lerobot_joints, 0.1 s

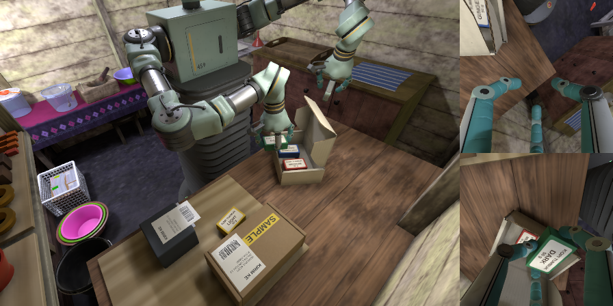R joints 76 17 -80 106 113 -114 -22, 456 0 943, 7 10 -99, -82 57 0, 56, tips 0 -6 145, 45 23 146, -46 25 146. L joints 121 39 -128 104 145 -104 81, 439 285 1035, -22 22 -95, -97 6 24, 57, tips 0 37 147, 31 -18 146, -32 -18 146. Torso joints 397. Base. Camera 809 -439 1435, -60 42 -68, 62 78 -6
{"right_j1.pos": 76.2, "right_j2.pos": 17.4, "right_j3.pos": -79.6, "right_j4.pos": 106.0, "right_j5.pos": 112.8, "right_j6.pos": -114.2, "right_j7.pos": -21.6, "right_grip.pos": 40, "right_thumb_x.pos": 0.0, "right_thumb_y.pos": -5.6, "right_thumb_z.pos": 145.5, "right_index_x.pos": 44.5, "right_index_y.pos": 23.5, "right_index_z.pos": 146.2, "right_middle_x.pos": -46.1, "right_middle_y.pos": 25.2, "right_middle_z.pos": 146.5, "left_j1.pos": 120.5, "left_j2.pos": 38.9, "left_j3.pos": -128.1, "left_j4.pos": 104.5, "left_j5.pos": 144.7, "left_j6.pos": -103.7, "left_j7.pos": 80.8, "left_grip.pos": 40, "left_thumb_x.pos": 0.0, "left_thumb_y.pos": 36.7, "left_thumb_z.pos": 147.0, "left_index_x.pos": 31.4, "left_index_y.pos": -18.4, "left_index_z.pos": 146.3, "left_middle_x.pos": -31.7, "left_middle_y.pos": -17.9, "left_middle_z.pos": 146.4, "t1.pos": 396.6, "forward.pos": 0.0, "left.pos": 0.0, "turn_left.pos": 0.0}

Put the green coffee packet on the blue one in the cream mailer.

{"right_j1.pos": 76.4, "right_j2.pos": 7.1, "right_j3.pos": -81.8, "right_j4.pos": 98.1, "right_j5.pos": 110.4, "right_j6.pos": -113.0, "right_j7.pos": -18.5, "right_grip.pos": 29, "right_thumb_x.pos": 0.0, "right_thumb_y.pos": 0.7, "right_thumb_z.pos": 142.4, "right_index_x.pos": 32.2, "right_index_y.pos": 17.0, "right_index_z.pos": 144.4, "right_middle_x.pos": -33.8, "right_middle_y.pos": 18.7, "right_middle_z.pos": 145.4, "left_j1.pos": 120.5, "left_j2.pos": 38.9, "left_j3.pos": -128.1, "left_j4.pos": 104.5, "left_j5.pos": 144.6, "left_j6.pos": -103.7, "left_j7.pos": 80.8, "left_grip.pos": 40, "left_thumb_x.pos": 0.0, "left_thumb_y.pos": 37.4, "left_thumb_z.pos": 146.3, "left_index_x.pos": 31.6, "left_index_y.pos": -18.7, "left_index_z.pos": 146.3, "left_middle_x.pos": -31.8, "left_middle_y.pos": -17.8, "left_middle_z.pos": 147.0, "t1.pos": 396.7, "forward.pos": 0.0, "left.pos": 0.0, "turn_left.pos": 0.0}
